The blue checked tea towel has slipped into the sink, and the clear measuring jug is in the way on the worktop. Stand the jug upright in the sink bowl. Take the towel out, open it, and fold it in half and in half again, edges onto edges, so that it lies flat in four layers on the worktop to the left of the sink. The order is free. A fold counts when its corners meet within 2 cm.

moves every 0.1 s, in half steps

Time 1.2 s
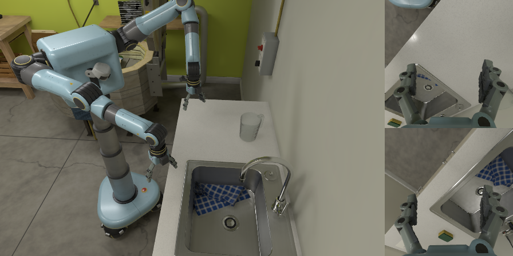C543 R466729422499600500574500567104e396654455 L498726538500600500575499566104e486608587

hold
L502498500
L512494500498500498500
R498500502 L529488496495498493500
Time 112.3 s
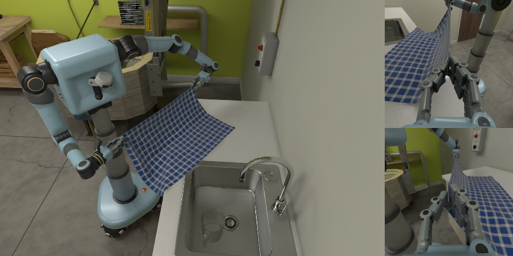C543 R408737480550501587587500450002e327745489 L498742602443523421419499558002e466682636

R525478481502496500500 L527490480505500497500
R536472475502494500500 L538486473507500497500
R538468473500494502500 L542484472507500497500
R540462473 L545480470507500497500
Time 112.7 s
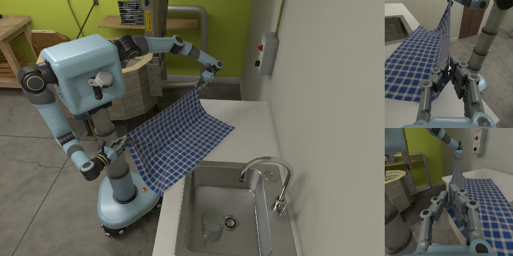C543 R415731475546501589589501454002e336743482 L505739597444528422419498558002e468683633

R543458470498498502500 L545476466509498495500
R545454468495500503500 L548472464509496495500
R547450466493502505500 L552466463509496495500
R549446467491504505500 L554458463507496495500
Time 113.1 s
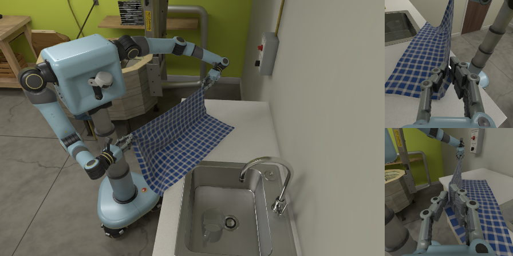C543 R425722468546505589589502454002e347739474 L516733590446535423418497557002e472683629

R550442465491504505500 L554450463507494495500
R550438465489506506500 L556442462507492495500
R552436465489508506500 L556436460507490495500
R552434463489508506500 L556432460505488495500
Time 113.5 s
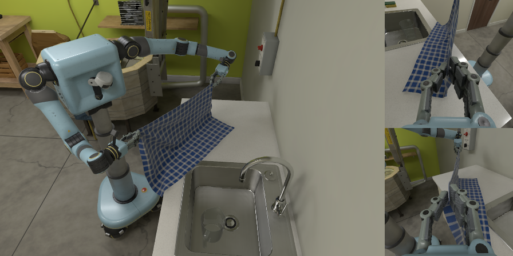C543 R436708460548515586587503451002e359730465 L528720582452542423415497552002e477681624

R552434463487508506500 L556428462503486492500
R554434463487510506500 L554428461503484492500
R554434463487510506500 L554430461503484494500
R554434461489508506500 L554432463501482494500
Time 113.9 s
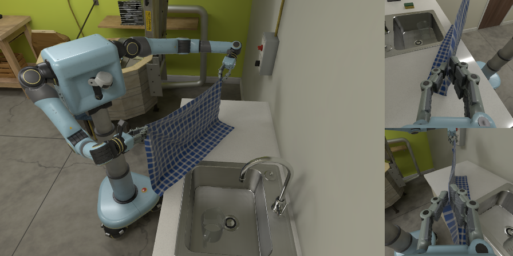C543 R448694452552525582584502446002e370718455 L539705574463547420409499542002e481679619

R554434461489508506500 L552432463501480494500
R552436463489510506500 L550432465501478494500
R550440465489510506500 L547432466499478494500
R550448465489508505500 L545436468499478496500
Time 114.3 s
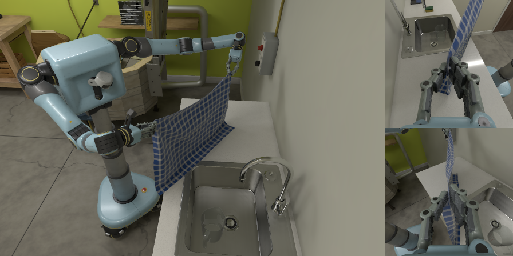C543 R460681444554535576581502441002e379701447 L550690566477549416404503528002e485676614

R552456465489508505500 L543440470499478496500
R552464465489508505500 L541444472499478496500
R549470467492508503500 L538446473496480497500
R547476466492508503500 L534450477496482497500
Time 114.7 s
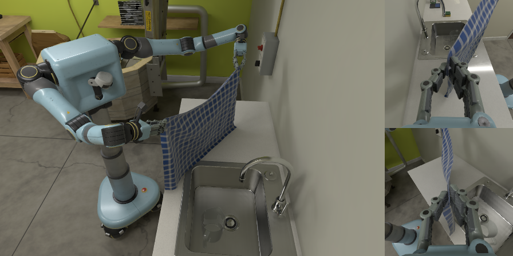C543 R471672437556542571578501438002e385683443 L559678560492548413401505512002e487674609

R543480466492508503500 L531456478498482498500
R539484471492508503500 L527462480500482500500
R534488475492508503500 L523466483500484502500
R520494485494506501500 L513478492
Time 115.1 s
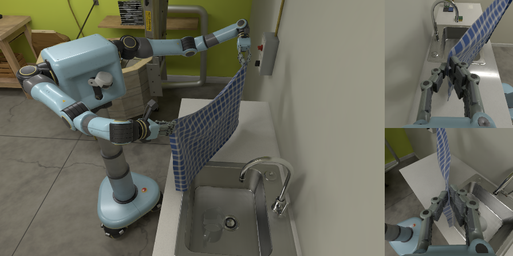C543 R480669431558548566575499434002e387664441 L565669555503548412400505500002e490672605

hold
hold
hold
hold
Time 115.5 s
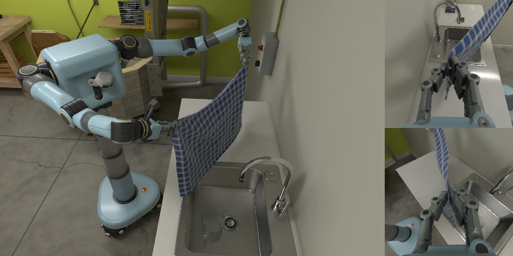C543 R481669430559549564574499433002e387662441 L566669555503547412400505499002e490672604

hold
hold
R498500498
hold
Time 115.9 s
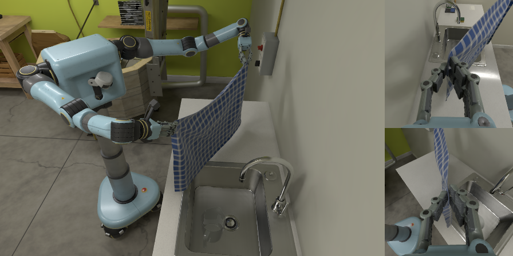C543 R481669430559548565574499433002e387662441 L566669555503547412400505499002e490672604

R498498500
hold
hold
hold
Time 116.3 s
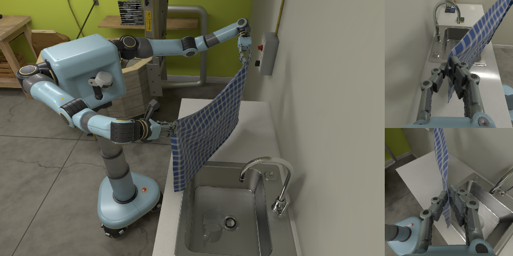C543 R481669430559548564574499433002e387662440 L566669555503547412400505499002e490672604

hold
L498498500500498500500
hold
hold
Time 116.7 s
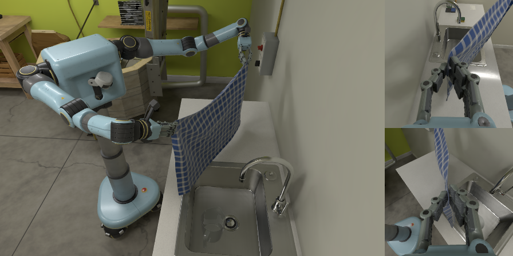C543 R481669430559548565574499433002e387662440 L566669555504548412400505498002e490672605

hold
hold
hold
hold
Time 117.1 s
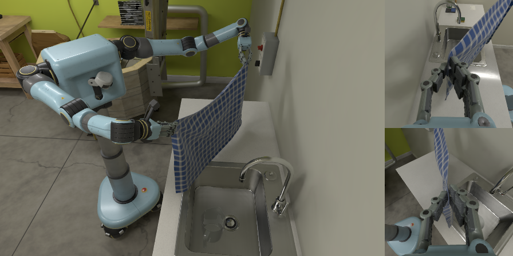C543 R481669430559548565574499433002e387662440 L566669555504548412400505498002e490672605

hold
hold
hold
hold
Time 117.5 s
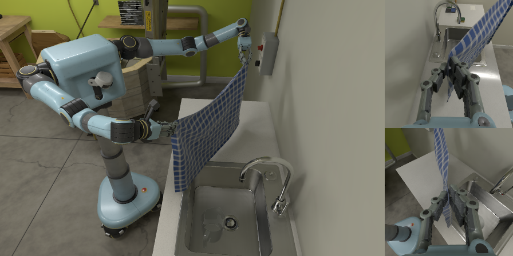C543 R481669430559548564574499433002e387662440 L566669555504548412400505498002e490672605

hold
hold
hold
hold
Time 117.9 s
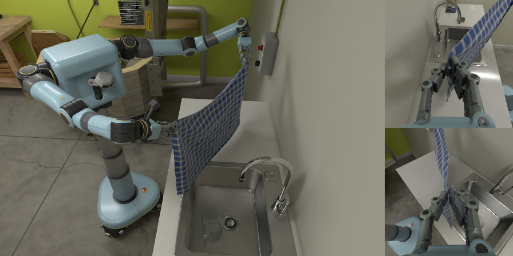C543 R481669430559548564574499433002e387662440 L566669555504548412400505498002e490672605

hold
hold
hold
hold
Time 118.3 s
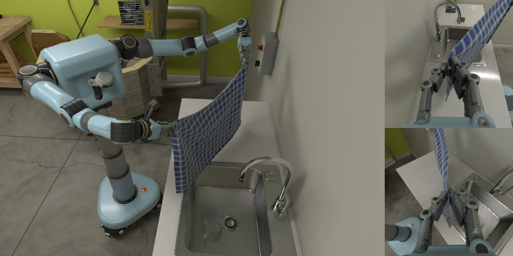C543 R481669430559548564574499433002e387662440 L566669555504548412400505498002e490672605

hold
hold
hold
hold
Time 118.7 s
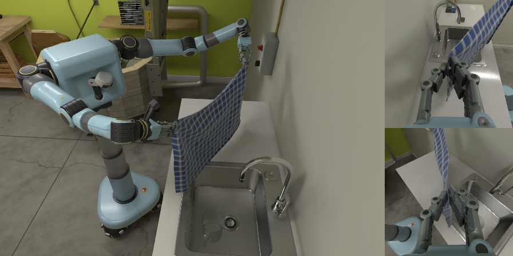C543 R481669430559548564574499433002e387662440 L566669555504548412400505498002e490672605

hold
hold
hold
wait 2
R493516503502500500500 L497518506498504500500
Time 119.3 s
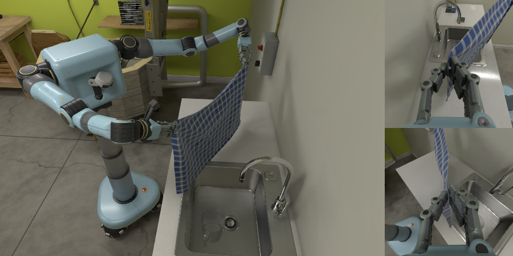C543 R481669430559548565574499433002e387662440 L566669555504547412400505498002e490672605

R491534505502498500500 L493536509496506499500
R487544508502496498500 L488542514496508501500
R478540515502496498500 L481540519498510502500
R464540523504496499500 L468538526497516504500
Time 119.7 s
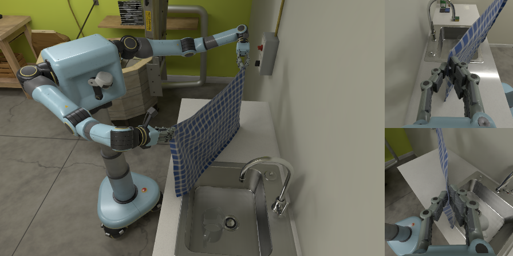C543 R477678432558547566576499434002e386675441 L563678558497545411400504506002e488675608

R455538530504494499500 L455538530497520504500
R451540533507494497500 L451540533497522504500
R450544537507494497500 L448542537497522506500
R448548537507494497500 L446546537497522506500
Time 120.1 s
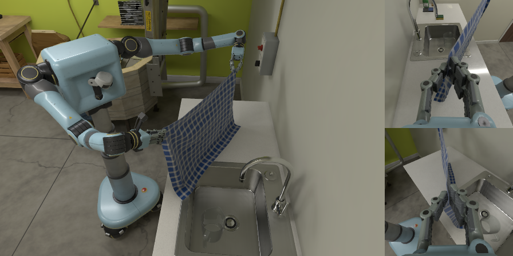C543 R467688439557543570578500437002e382695446 L553687566481542411402501521002e485676613

R446550537508492497500 L444550536497522506500
R446556535508492497500 L444554536497522506500
R446560535509492495500 L444558536495522505500
R448562535511492495500 L446562537495520505500
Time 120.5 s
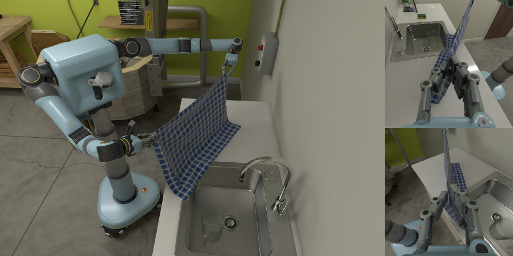C543 R455700447555537575580501440002e374712453 L541700573466538414407499536002e482677619

R448564535511492495500 L446564537497518506500
R448566535511492494500 L446564537497516506500
R451566533513492494500 L446562535497514504500
R453564532513492494500 L449562533497512504500
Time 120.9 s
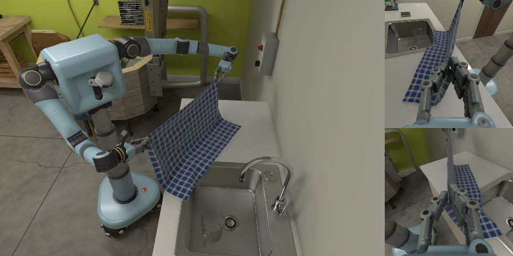C543 R445714454553528580583502445002e364725461 L531714581456535417411497546002e478680623

R453562530513492492500 L451560531500510502500
R456560528513492492500 L455558530500508502500
R458558526515492494500 L457554530500508500500
R462554525515492494500 L460552527500508498500
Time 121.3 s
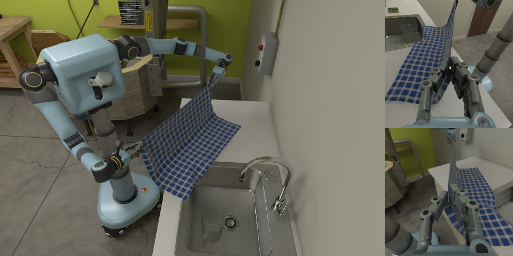C543 R435727461550516585586503449002e355734468 L521727587451533420414496551002e474683627

R464552523515492492500 L462550525
R469548522513492492500 L466544523502504498500
R471542518513494492500 L471540522502504498500
R474538514513494492500 L475536517501504496500
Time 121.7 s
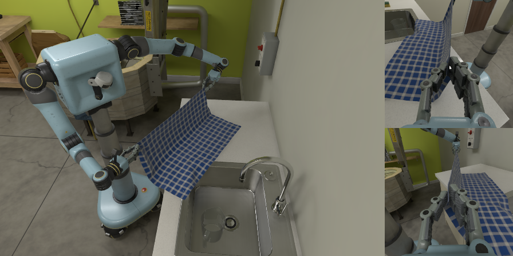C543 R429737465546503589589503454002e349737472 L515737592449535421416497554002e471685629

R478534513513496494500 L478530513501502496500
R487518508508498497500 L487516508
R495504503502498498500 L495504503
hold
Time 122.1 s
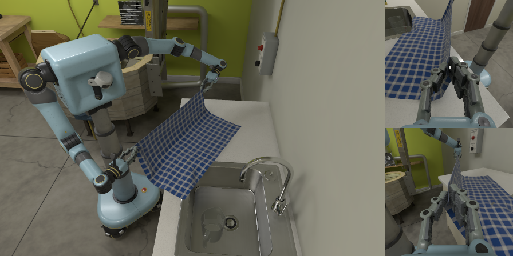C543 R426741467544497590590503456002e346739473 L512740593449536422416498554002e470685631

hold
hold
L498498502
hold
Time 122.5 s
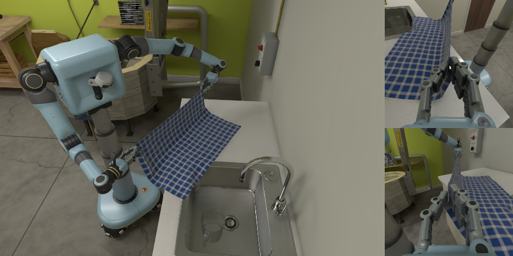C543 R427741467544498590590503456002e347738473 L512740593449536422416498554002e470685631

hold
hold
R512500490497502504500 L507498495502500498500
R523498481493504505500 L514498490507500497500
R532498474489506506500 L521500483508500497500
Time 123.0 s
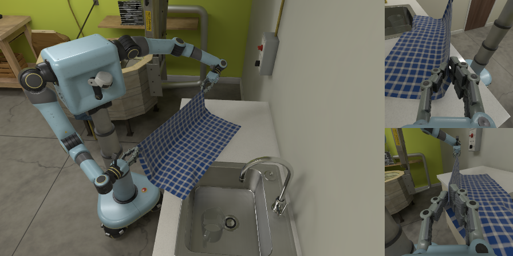C543 R429741465545500589589503455002e348737471 L514740592449538423416498554002e470685630

R537498471487508506500 L525500481509500495500
R541498470487510508500 L529498478509498493500
R545500468487512508500 L534498477509498491500
R549504467487512508500 L542506472512494488500
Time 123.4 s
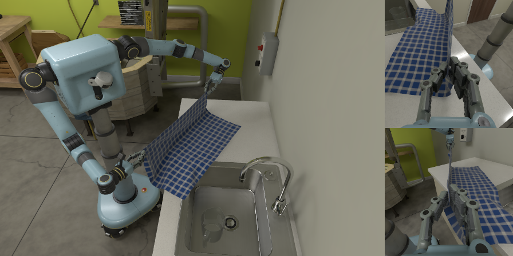C543 R438741458551512585586504448002e354734467 L520740587452546425415498553002e473686627

R554510463485514508500 L549514467512490486500
R556518464484514510500 L554520463514488484500
R556526466486514510500 L558524462514486484500
R554528465487514508500 L558528464514486484500
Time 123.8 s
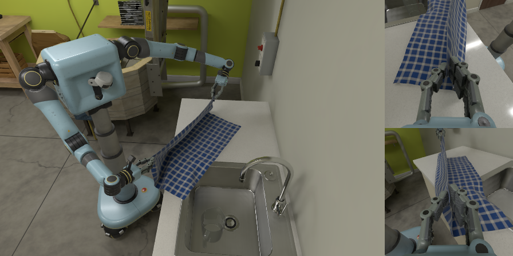C543 R450745451557524578580504440002e361728461 L532744580464558427411503546002e475690622

R552530465487514508500 L554532465514486484500
R549532469487512508500 L549536469514486484500
R545536470487512508500 L545536470514488484500
R542538472487514506500 L542538474516488486500
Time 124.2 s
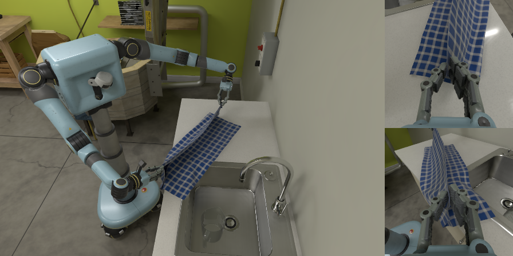C543 R461752444562534571575503434002e368720456 L543751572478569431408508537002e477695615

R538538475489512506500 L538538475516490488500
R533536479489512506500 L534538477516490490500
R529534480489512506500 L529536480514492490500
R525532483491510507500 L522532485513494492500
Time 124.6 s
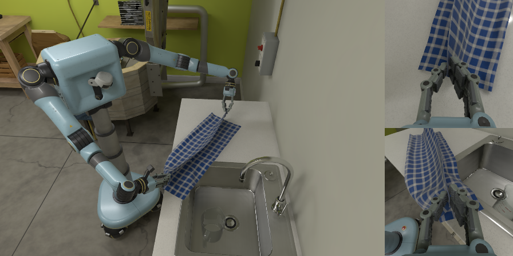C543 R469760439566542562569501427002e373713453 L550760567488577438406512532002e479699608

R518528486491508505500 L518526488513494494500
R509516491493506503500 L511514494509496495500
hold
L498498502
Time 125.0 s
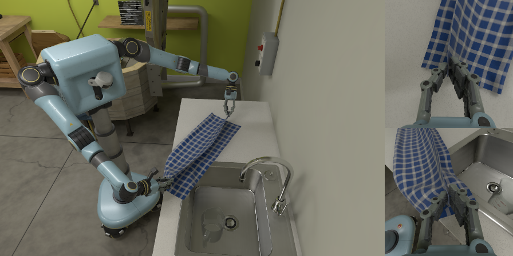C543 R471764437567547558566499425002e375709451 L553763565493582443405513530002e479701605

R500498502
hold
hold
hold
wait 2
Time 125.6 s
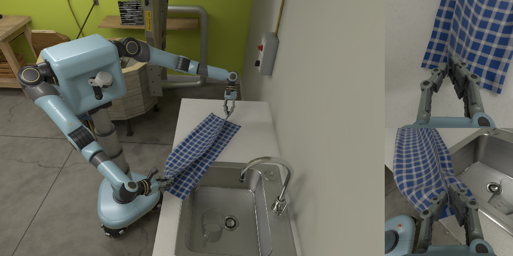C543 R472764437567547558566499425002e375709451 L553763566493582443405513530002e479701605

hold
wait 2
R500498500e497516506 L500498500e501506504
Re495532509 Le501510510
Re492544511 Le500514514
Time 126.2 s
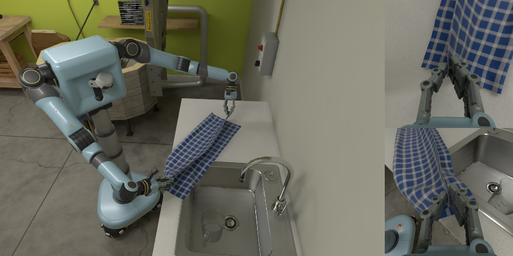C543 R472764437567547558566499425002e375712452 L553763566493582443405513530002e479702606

Re492548513 Le500516516
Re494550511 Le499518518
Re495552509 L500496500e501518520
R500496500e497552510 L500496500e501520520
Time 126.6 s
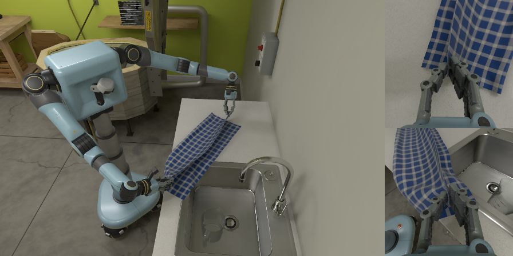C543 R472764437567547558566499425002e374723455 L553763566493582443405513530002e479706610

Re497550508 Le501520518
Re499546506 L500498500e502518516
Re499544504 Le502518516
Re501540504 Le502516514
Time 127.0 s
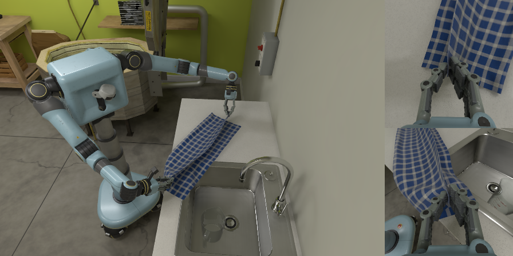C543 R472764437567547558566499425002e373734456 L553763566493582443406513530002e479710614

R500500502e502536502 Le502514512
Re502530502 Le503512510
Re502522500 L500500500e501510506
R498500500 Le501506504
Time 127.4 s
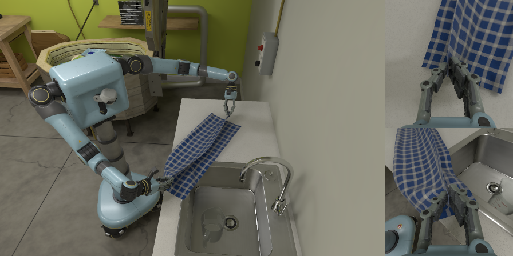C543 R472764437567547558566499425002e374740457 L553763565493582443406513530002e479713616

L500500500
hold
hold
hold
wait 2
